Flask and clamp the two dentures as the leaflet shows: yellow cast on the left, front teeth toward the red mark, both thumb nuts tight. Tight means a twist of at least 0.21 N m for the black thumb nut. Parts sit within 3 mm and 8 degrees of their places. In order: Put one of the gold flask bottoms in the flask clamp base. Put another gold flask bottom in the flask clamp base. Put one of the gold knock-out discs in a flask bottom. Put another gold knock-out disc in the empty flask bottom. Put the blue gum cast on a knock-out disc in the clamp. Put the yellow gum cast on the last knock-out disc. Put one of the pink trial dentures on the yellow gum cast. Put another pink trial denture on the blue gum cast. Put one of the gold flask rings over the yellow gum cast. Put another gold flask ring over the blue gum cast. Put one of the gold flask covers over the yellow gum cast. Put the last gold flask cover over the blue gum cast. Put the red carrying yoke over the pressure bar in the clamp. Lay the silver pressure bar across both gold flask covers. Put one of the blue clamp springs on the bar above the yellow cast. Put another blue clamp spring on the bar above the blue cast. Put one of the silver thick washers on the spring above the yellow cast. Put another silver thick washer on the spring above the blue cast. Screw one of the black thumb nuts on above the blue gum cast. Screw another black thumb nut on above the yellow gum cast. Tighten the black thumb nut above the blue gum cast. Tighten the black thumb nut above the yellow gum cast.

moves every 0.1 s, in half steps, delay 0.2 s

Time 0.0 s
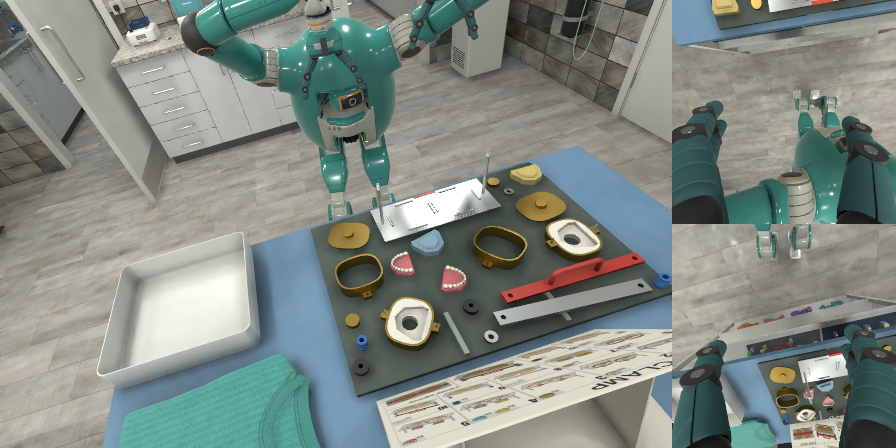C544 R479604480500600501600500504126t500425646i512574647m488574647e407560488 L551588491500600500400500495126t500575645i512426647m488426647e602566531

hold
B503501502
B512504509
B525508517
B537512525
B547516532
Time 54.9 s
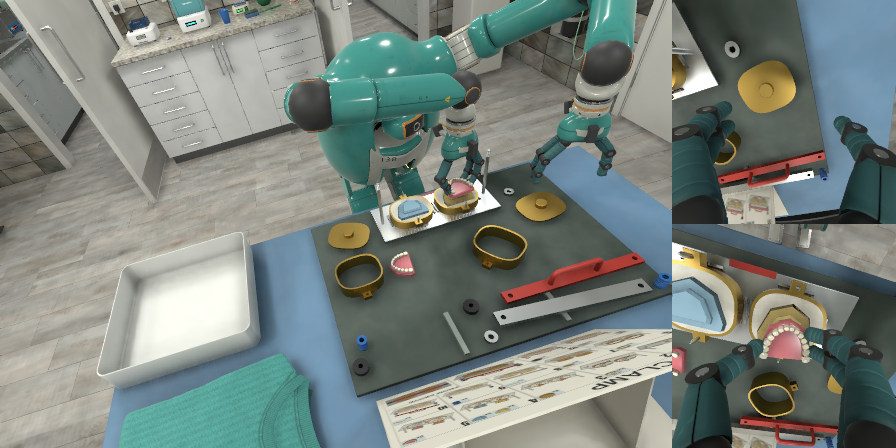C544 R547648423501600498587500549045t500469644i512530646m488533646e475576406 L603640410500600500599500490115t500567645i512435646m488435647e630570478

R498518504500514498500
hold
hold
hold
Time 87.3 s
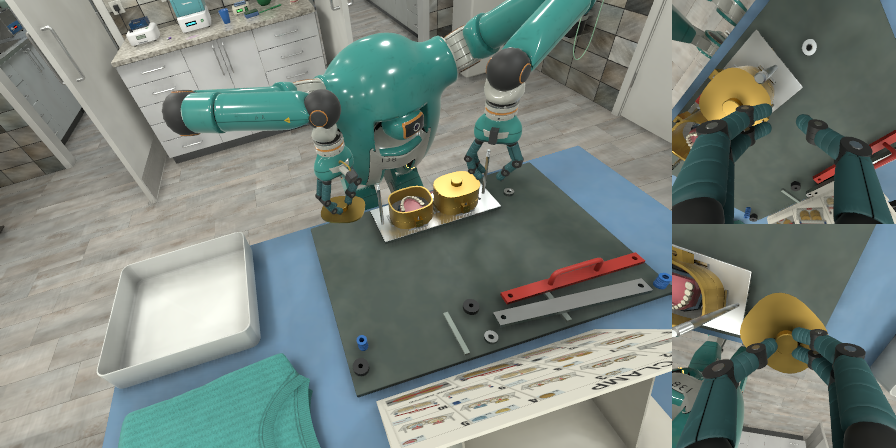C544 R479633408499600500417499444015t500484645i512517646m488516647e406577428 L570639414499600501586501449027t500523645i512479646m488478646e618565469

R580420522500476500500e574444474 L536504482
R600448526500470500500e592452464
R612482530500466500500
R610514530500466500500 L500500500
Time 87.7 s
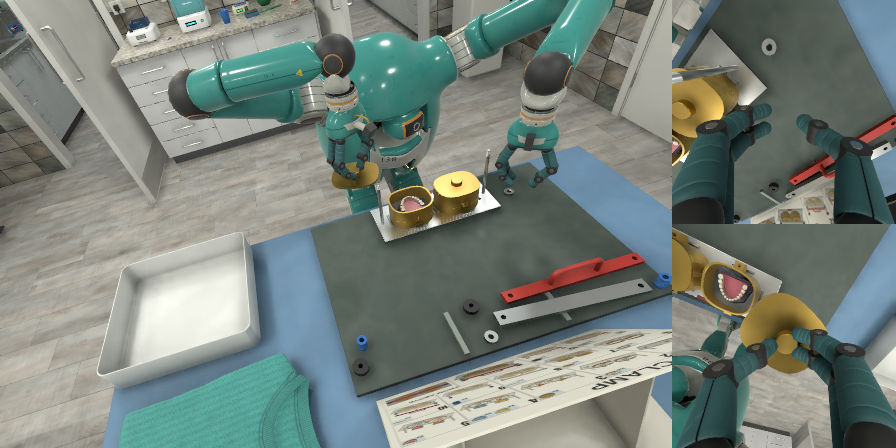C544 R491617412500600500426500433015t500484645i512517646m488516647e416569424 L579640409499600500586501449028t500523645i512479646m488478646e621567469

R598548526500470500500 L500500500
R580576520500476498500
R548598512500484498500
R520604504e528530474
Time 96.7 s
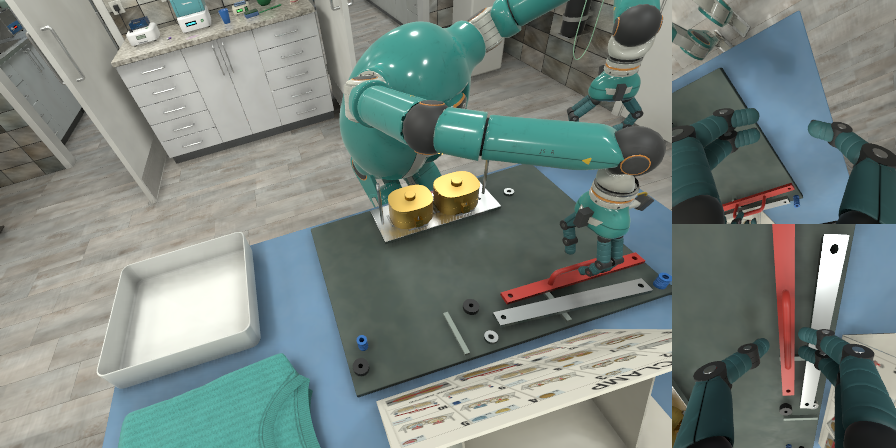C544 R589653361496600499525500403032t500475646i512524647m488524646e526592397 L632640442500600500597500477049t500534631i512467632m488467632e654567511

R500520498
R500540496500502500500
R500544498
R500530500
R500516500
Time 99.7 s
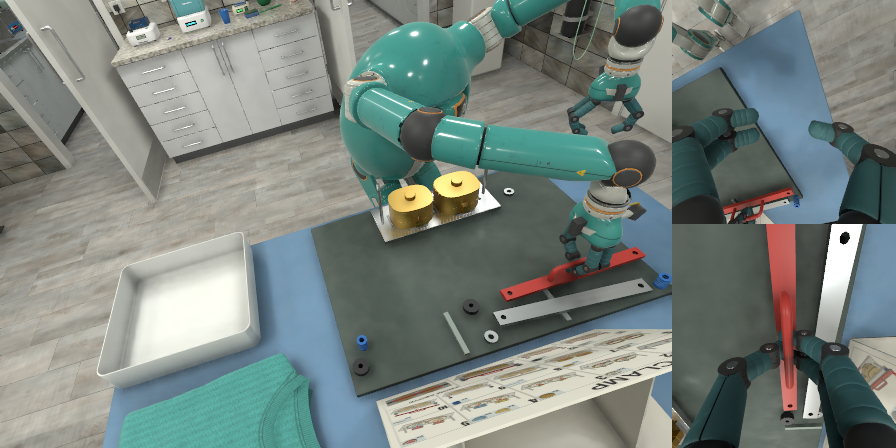C544 R587657361496600499524500403000t500500642i512502644m488502644e523593396 L632640442500600500597500477049t500534631i512467632m488467632e654568511

R450446534
R476468518
hold
hold
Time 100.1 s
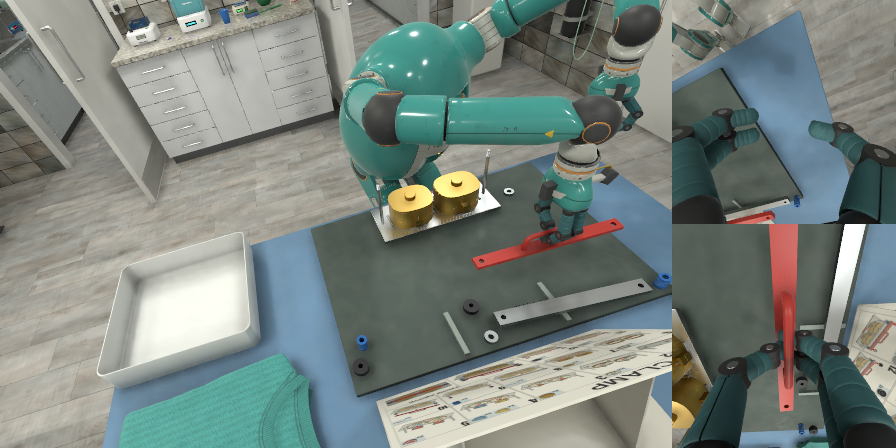C544 R575641369496600498524499403000t500500642i512501644m488501644e507583396 L632640442500600500597500477049t500534631i512467632m488467632e654568511

hold
B500500499
B500500494
B500500485
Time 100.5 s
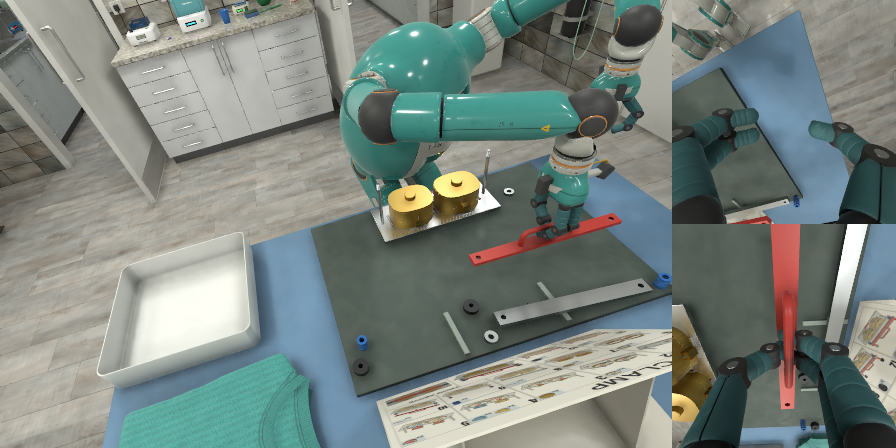C544 R575640370496600499524500403000t500500642i512501644m488501644e507582396 L632640442500600500597500477049t500534631i512467632m488467632e654568511

B500500473
R498496500 B500500462
B500499452
B500499443
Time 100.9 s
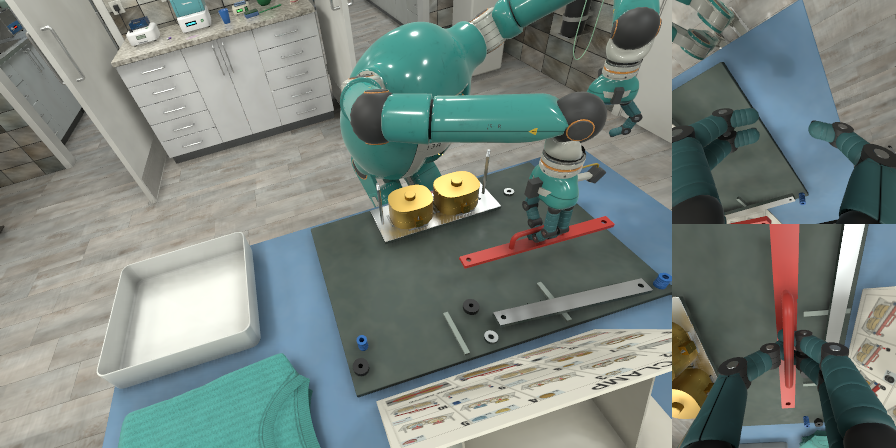C544 R568640368496600499520500402000t500500642i512501644m488501644e501582397 L629640438500600500596500473049t500534631i512467632m488467632e653568506

B500500436
B500500429
B500500425
B500500421
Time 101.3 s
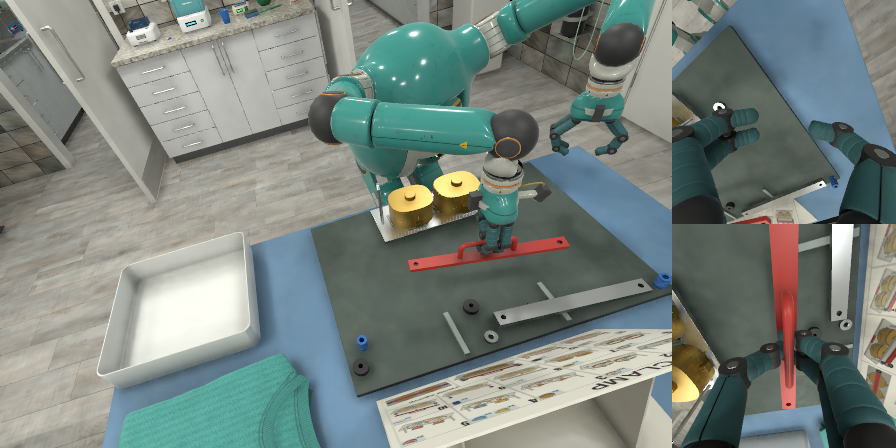C544 R542640365496600500503500400000t500500642i512501644m488501644e481582404 L613640423500600500591500457049t500534631i512467632m488467632e649568487

B500500421
B500499421
B500499422
B500500427
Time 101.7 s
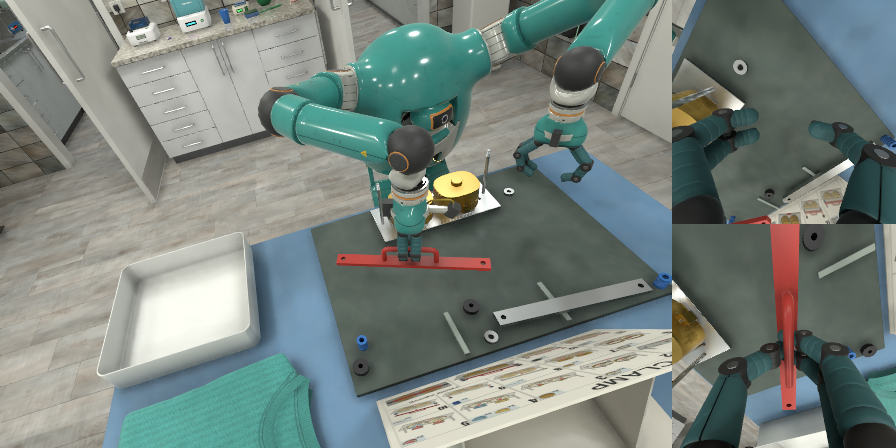C544 R506640367496600501480500402000t500500642i512501644m488501644e455582419 L588640407500600500578500438049t500534631i512467632m488467632e637568461

B500500432
B500500438
B500500446
B500500456
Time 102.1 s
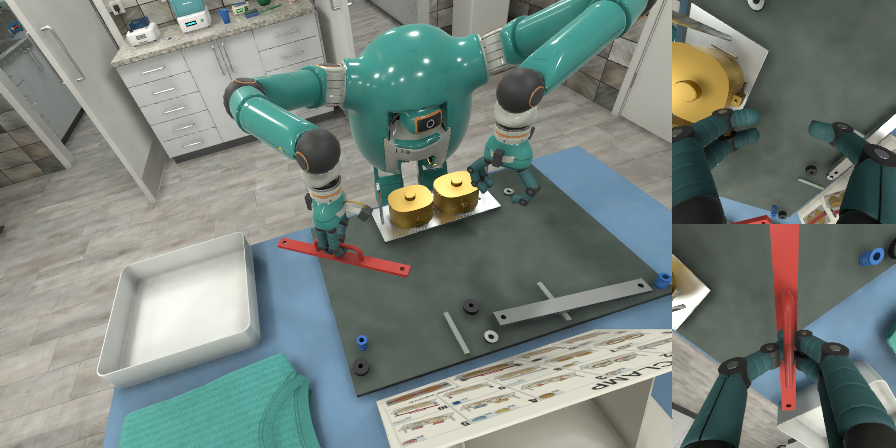C544 R468640378496600502457500410000t500500642i512501644m488501644e430582444 L558640398500600500561500421049t500534631i512467632m488467632e617568436

B500500466
B500500477
B500500488
hold
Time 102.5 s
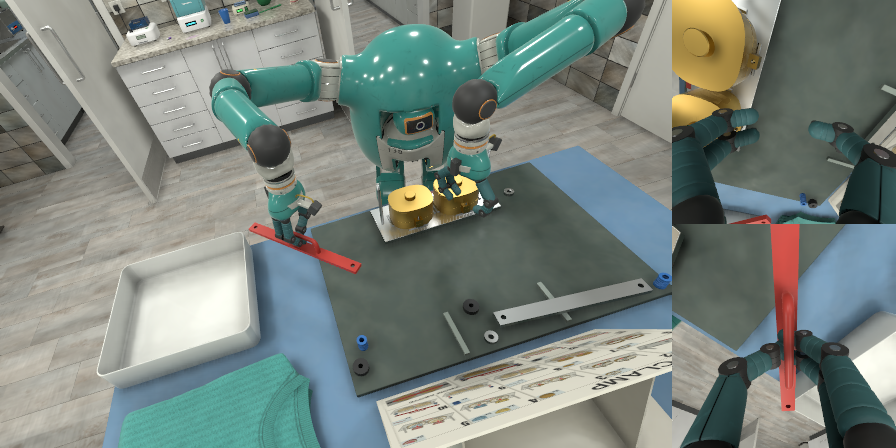C544 R452640387497600502447500415000t500500642i512501644m488501644e423582454 L544640396500600500551500414049t500534631i512467632m488467632e609568428

hold
hold
hold
L504500496i500501499m500501499
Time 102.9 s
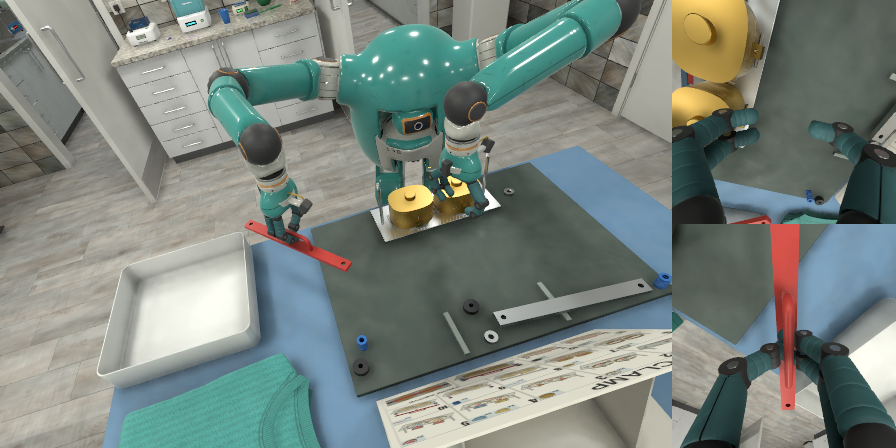C544 R449640388496600502445500416000t500500642i512501644m488501644e422582456 L541640395500600500550500413049t500534631i512467632m488467632e607568427

L522508478500504500500t500498500i500502500m500502500
L544518454500510502500t500491497i500507498m500507498
L564526430498516502500t500499500i500501500m500501500
L580530414498518502500t500490496i500510497m500510497
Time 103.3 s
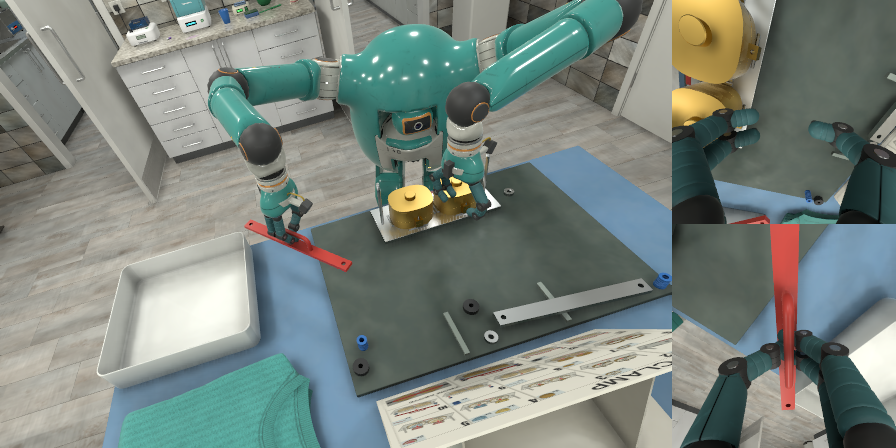C544 R449640388496600502445500416000t500500642i512501644m488501644e422582456 L543641393500600500549500413048t500533631i512468631m488468631e608568427

L586532408498520502500t500501500i500501500m500501500
L586532406498520502500
L586532408498520502500i500497501m500497501
L586534408498520502500e498538484
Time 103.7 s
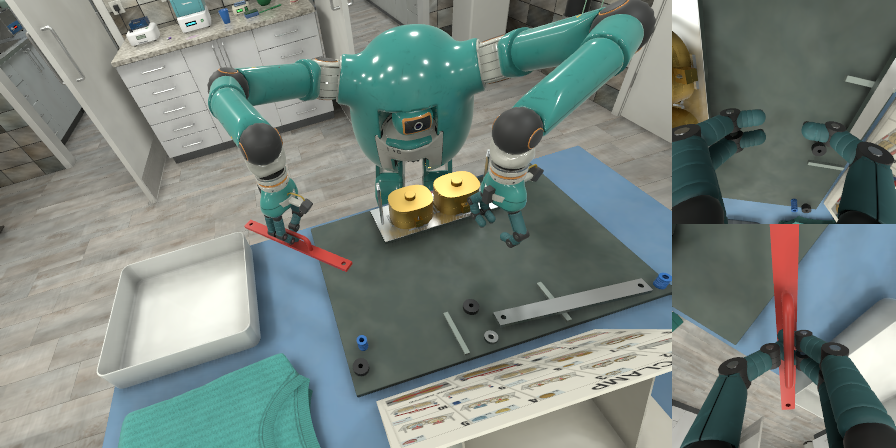C544 R449640388496600502445500416000t500500642i512501644m488501644e422582456 L558647376498600500537501407034t500526628i512475629m488475629e615577424

L584532410496518500500
L578532414496518500500
L558532438498514500500
L532526464498508500500
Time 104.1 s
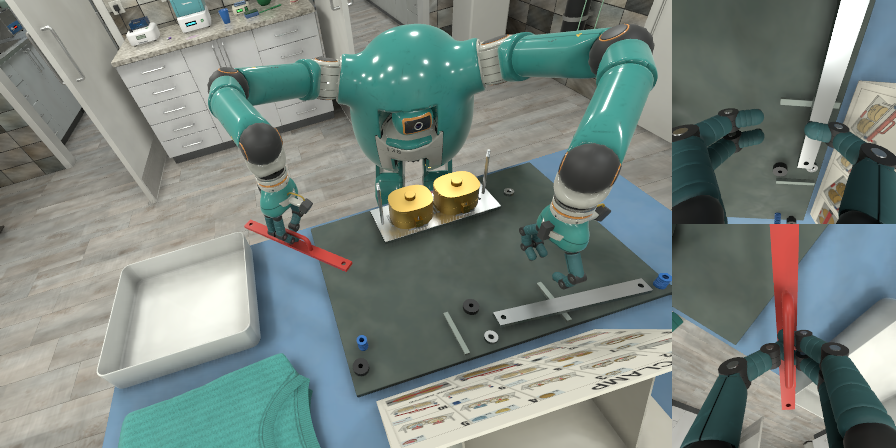C544 R449640388496600502445500416000t500500642i512501644m488501644e422582456 L576654356496600500524501403040t500529629i512473630m488472630e614586421

L512514486
hold
hold
hold
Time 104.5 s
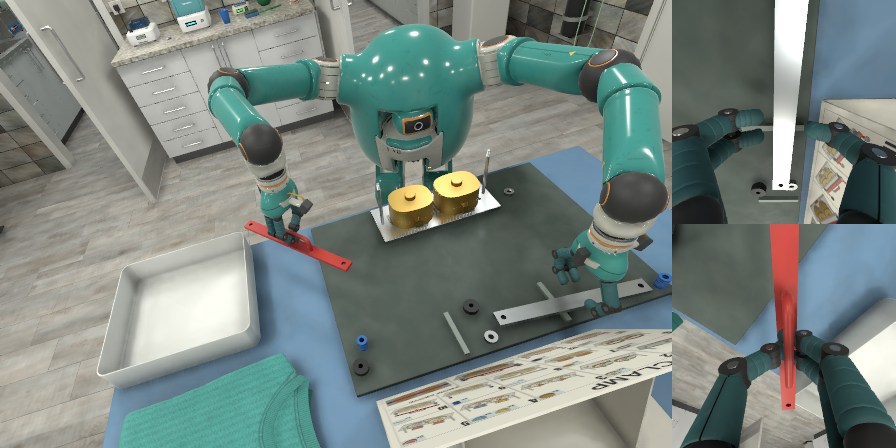C544 R449640388496600502445500416000t500500642i512501644m488501644e422582456 L585659347495600500517501401040t500529629i512472630m488472630e611593417

hold
L504520500500502500500
L506538500
L506542500
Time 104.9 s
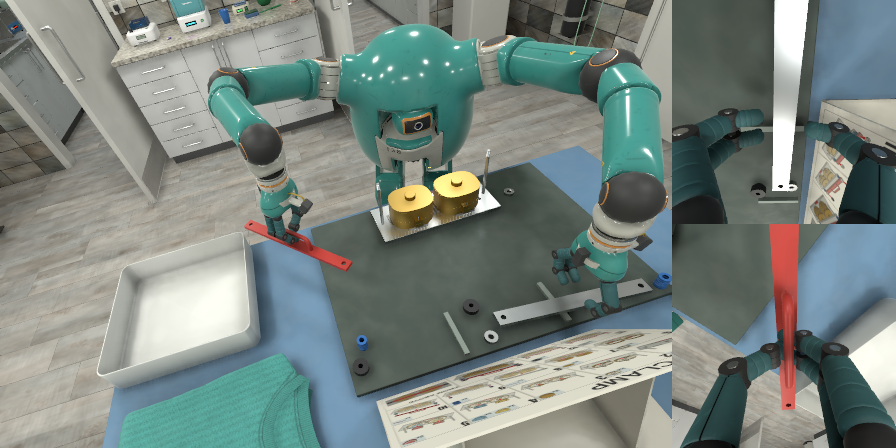C544 R449640388496600502445500416000t500500642i512501644m488501644e422582456 L585659347496600499517500401040t500529629i512472630m488472630e611593417

L502530500500500502500
L500516500
hold
hold
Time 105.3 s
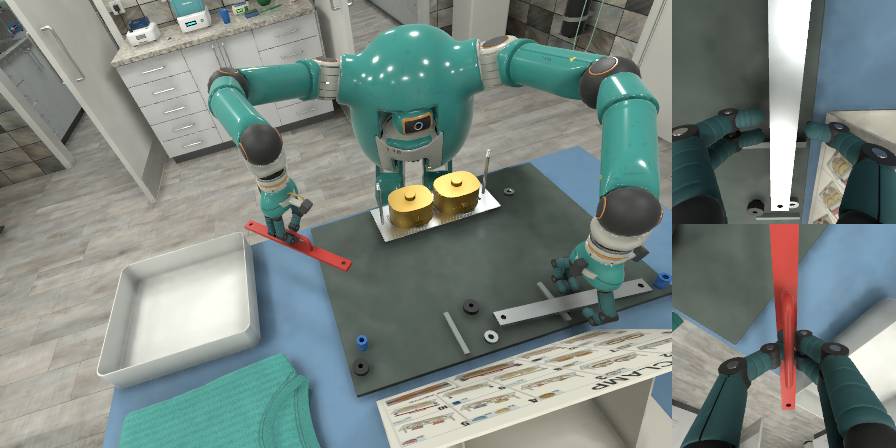C544 R449640388496600502445500416000t500500642i512501644m488501644e422582456 L586667347495600500516500401040t500529629i512472630m488472630e612596417

Lt500493500i500504500m500504500
Li500505500m500505500
Lt500494500
Li500505500m500505500
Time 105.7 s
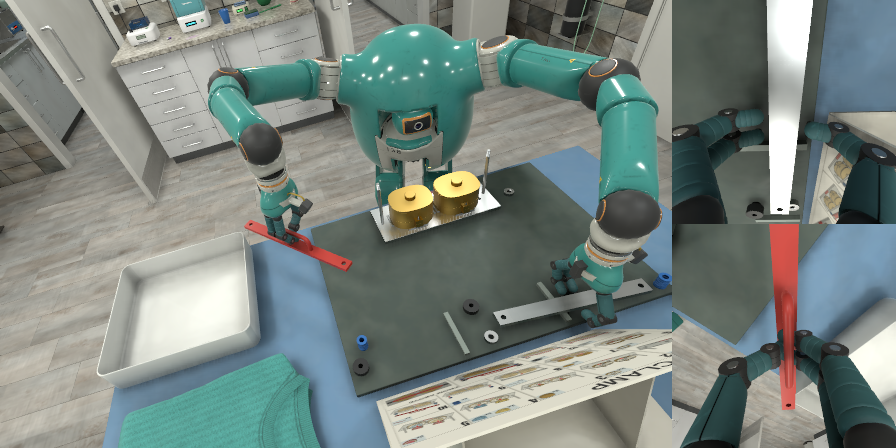C544 R449640388496600502445500416000t500500642i512501644m488501644e422582456 L586667347495600500516500401038t500528629i512473630m488473630e612597417

Li500505500m500505500
Lt500499500i500505500
Lt500498500i500499500m500499500
Lt500495497i500505498m500505498
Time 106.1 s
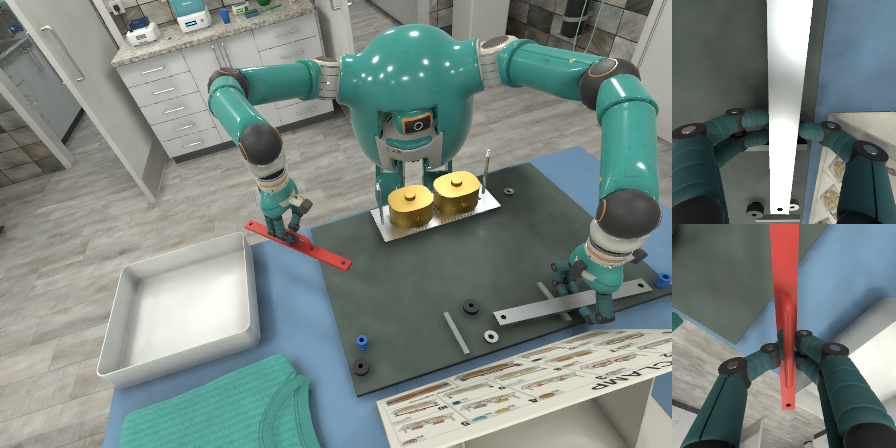C544 R449640388496600502445500416000t500500642i512501644m488501644e422582456 L586667347495600500516500401026t500522630i512479631m488479630e612597417

Lt500488493i500511495m500511495
Lt500483489i500517491m500517491
Lm500515492
Lt500482490i500517492m500516492
Lm500516493
hold
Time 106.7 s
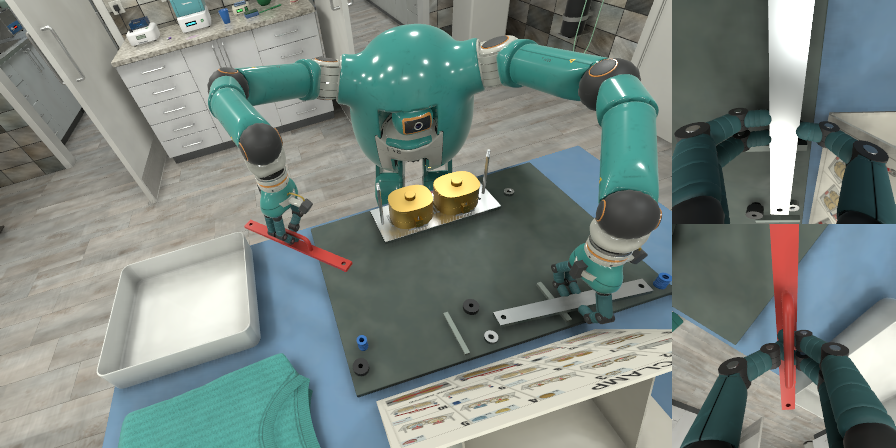C544 R449640388496600502445500416000t500500642i512501644m488501644e422582456 L586668347495600500516500401022t500520628i512481630m488481629e612597417

hold
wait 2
L496476506
L490456516
L468444546498498498500
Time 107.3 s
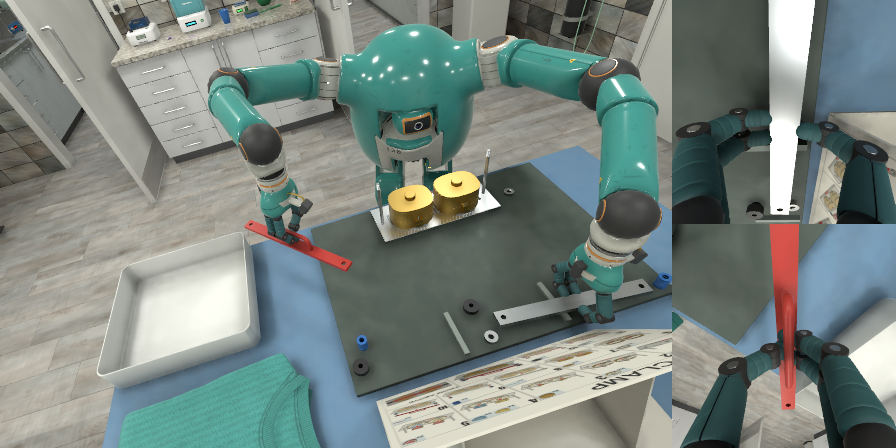C544 R449640388496600502445500416000t500500642i512501644m488501644e422582456 L586667347495600500516501401022t500520629i512481630m488482630e612597417

L446442578500498498500
L434444594500498498500
L434448596
L432450598502496500500e512450526
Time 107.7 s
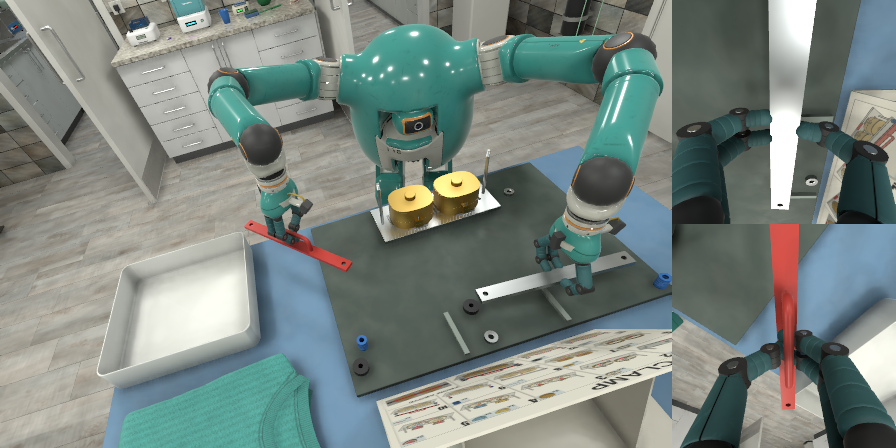C544 R449640388496600502445500416000t500500642i512501644m488501644e422582456 L578657359496600499517500401022t500520629i512482630m488482631e617588421

L432448598502496500500e504452524
L434450596502496498500e496456520
L434450596e490460516
L432450596502498498500e484460514
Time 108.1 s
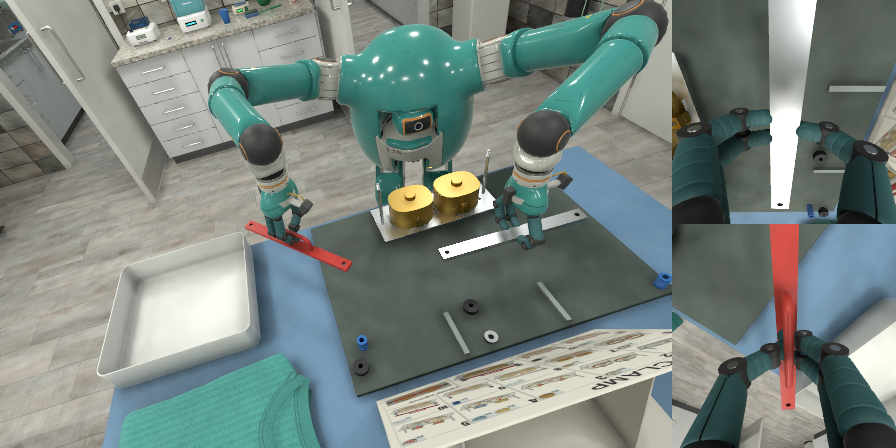C544 R449640388496600502445500416000t500500642i512501644m488501644e422583456 L562646382499600499520499402022t500520629i512482630m488482631e621575428

L434452596502498498500e478462512
L434450596502496498500e472460512
L434450596e466458512
L434452596500498500500m500516491e460456514
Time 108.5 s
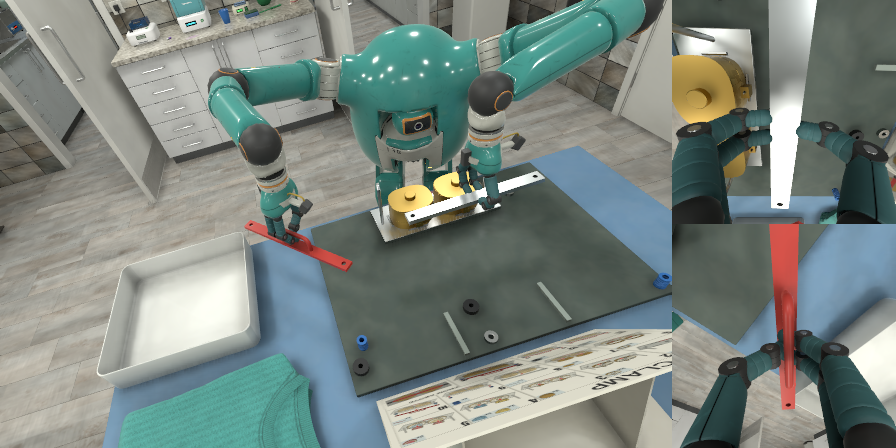C544 R449640388496600502445500416000t500500642i512501644m488501644e422583456 L548636402500600499522499402022t500520629i512482630m488482631e616567431

L440456590500498498500
L458476562
L476492534502498500500
L492500514
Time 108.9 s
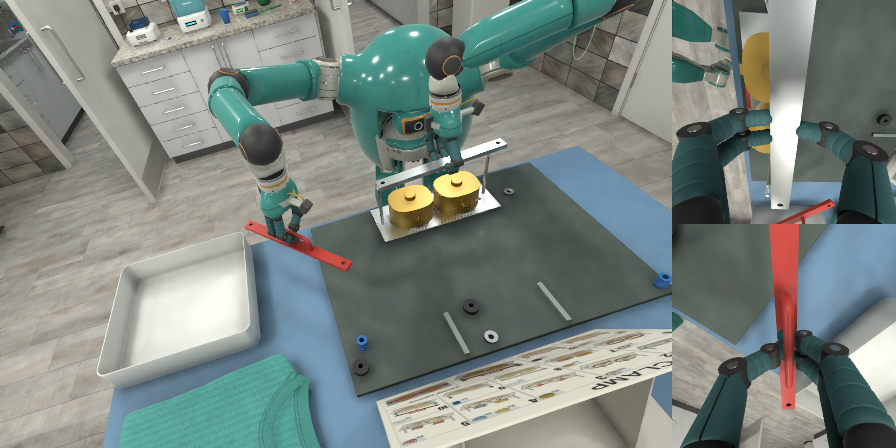C544 R449640388496600502445500416000t500500642i512501644m488501644e422582456 L536629420502600498523498403022t500520629i512482630m488482631e608559433

L498498504
hold
hold
hold
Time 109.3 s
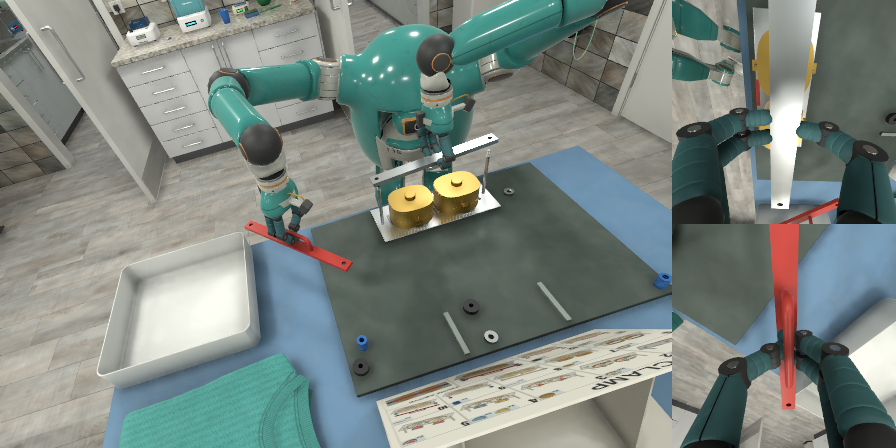C544 R449640388496600502445500416000t500500642i512501644m488501644e422582456 L535629422502600499524499403022t500520629i512482630m488482631e607559433

L500506502498500506500
L500516504498502508500
L502520504498502506500
L500518502
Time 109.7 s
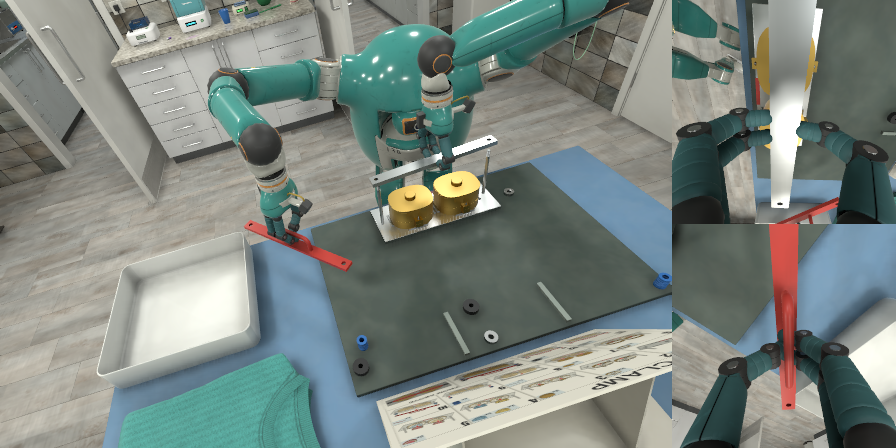C544 R449640388496600502445500416000t500500642i512501644m488501644e422582456 L535631422500600499524499403022t500520629i512482630m488482631e607559433

L500518500500500502500
L500518502
L500516502
hold
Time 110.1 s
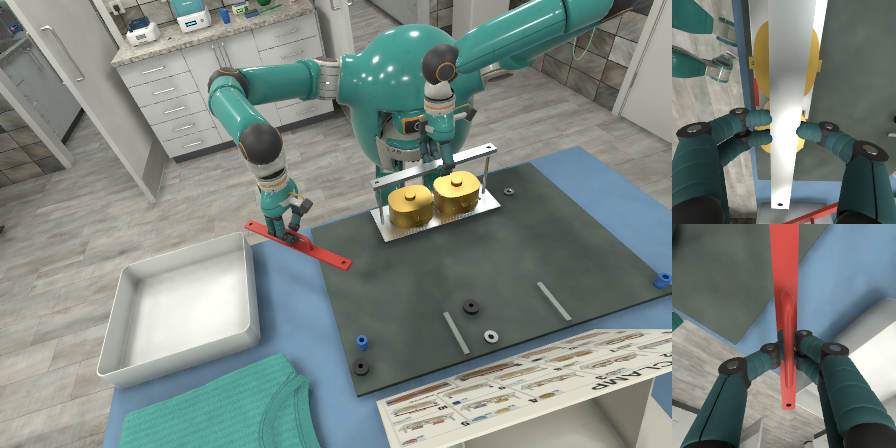C544 R449640388496600502445500416000t500500642i512501644m488501644e422582456 L535635422498600498523499403022t500520629i512482630m488482631e609561432

hold
hold
hold
L498512502m500517490
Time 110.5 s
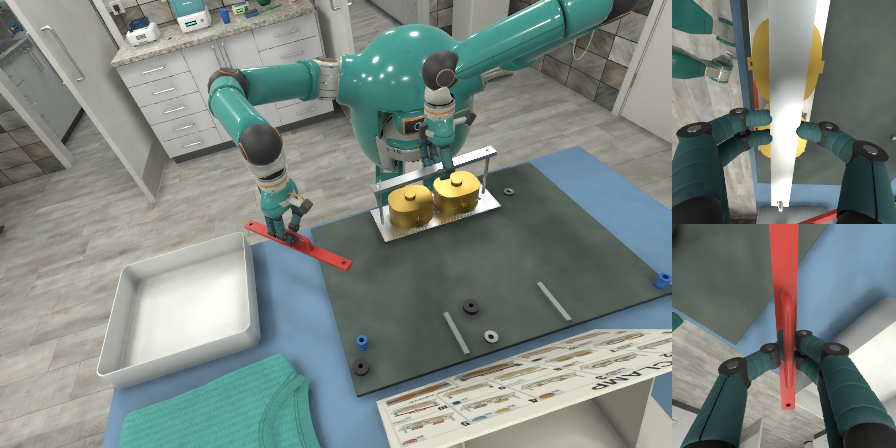C544 R449640388496600502445500416000t500500642i512501644m488501644e422582456 L535637422498600498523499403022t500520629i512482630m488482631e608562431

L498530502
L498540502
L498540502e490510490
L498534502e492508492
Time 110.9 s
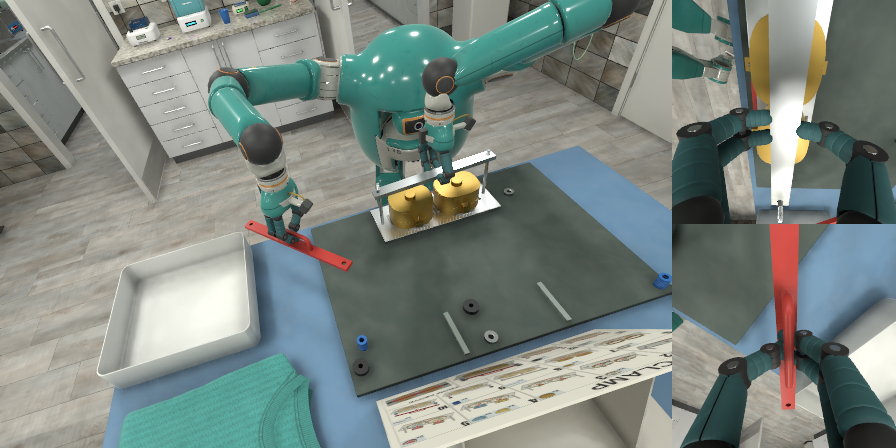C544 R449640388496600502445500416000t500500642i512501644m488501644e422582456 L535641422498600498523499403022t500520629i512482630m488482631e608563430

L498526502e492506494
L498512502
hold
hold
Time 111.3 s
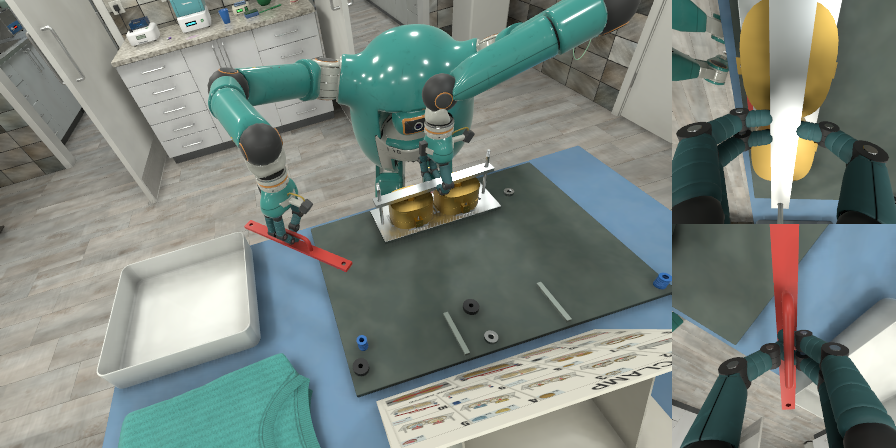C544 R449640388496600502445500416000t500500642i512501644m488501644e422582456 L535648422498600499523499403022t500520629i512482630m488482630e606565428

L500504502t500490496i500508497m500509496
Lt500500499i500501500m500501500
Lt500501500i500499500m500499500
Lt500502500i500497500m500497500
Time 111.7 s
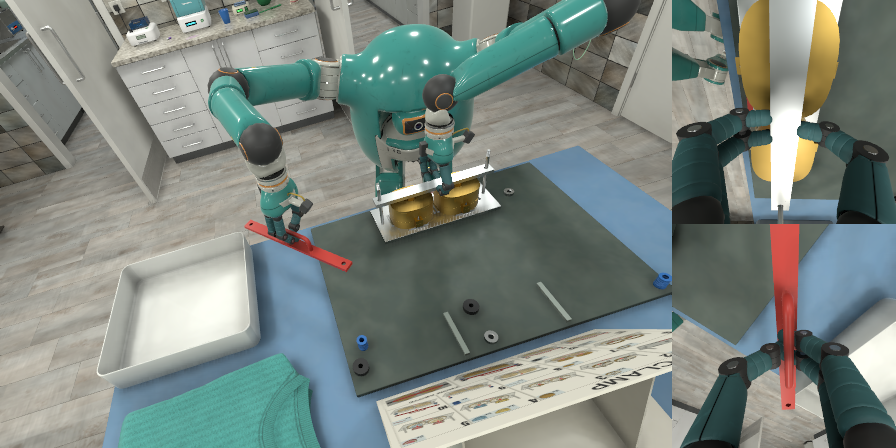C544 R449640388496600502445500416000t500500642i512501644m488501644e422582456 L535648422497600498523499403022t500521629i512482630m488482630e606565428

L500502500t500503500i500496500m500496500
Lt500505501i500494500m500494500
Lt500504500
Lt500502500i500497500
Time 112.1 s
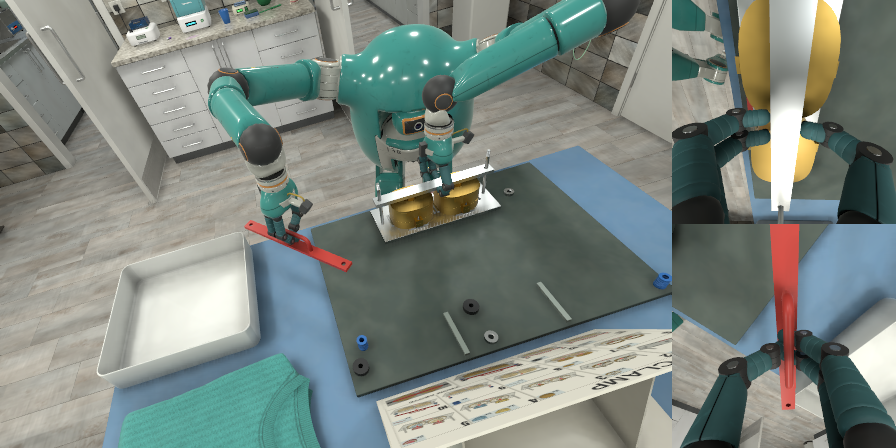C544 R449640388496600502445500416000t500500642i512501644m488501644e422583456 L535649422497600498523499403029t500525629i512478630m488478631e606565428

hold
Lt500499500
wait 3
L500470500
L508442494
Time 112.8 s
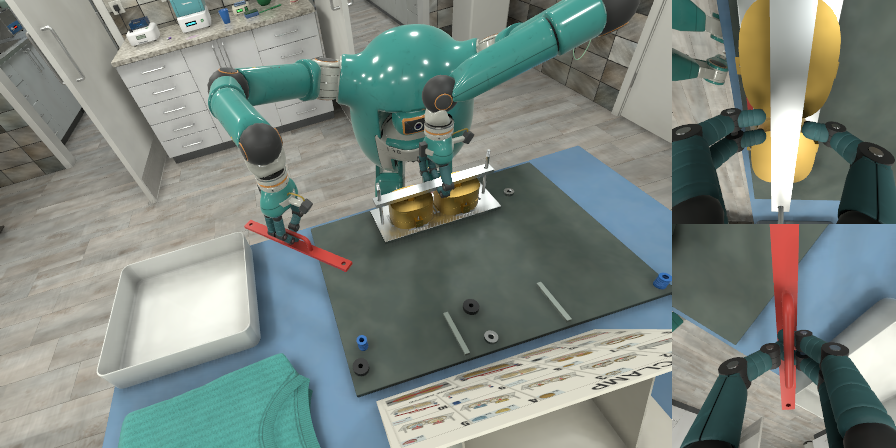C544 R449640388496600502445500416000t500500642i512501644m488501644e422582456 L535649422498600498523499403035t500527629i512475630m488474631e606565428

L542444470
L578464444
L598482428
L602494426500500498500e570524524
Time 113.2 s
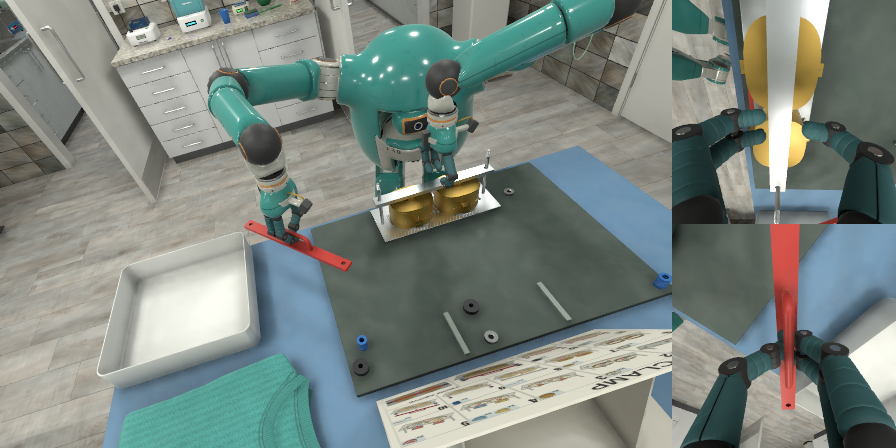C544 R449640388497600502445500416000t500500642i512501644m488501644e422582456 L538640420497600498523499403035t500526629i512475630m488474631e611564431

L602508428500500496500e558524522
L600516428e552528518
L600530428e544534512
L598542430500500498500e536534508
